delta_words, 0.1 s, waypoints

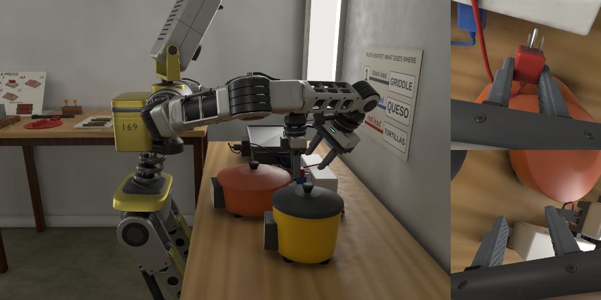R 241 312 945, -38 84 38, -51 -53 68, 44. L 217 403 1091, 6 100 0, 1 0 -100, 27. Base. Camera 504, 0 29 96, 100 1 0

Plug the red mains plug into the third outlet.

R right 1 down 1 tipaway 0 L down 35 tipright 2 close 10 B500500500
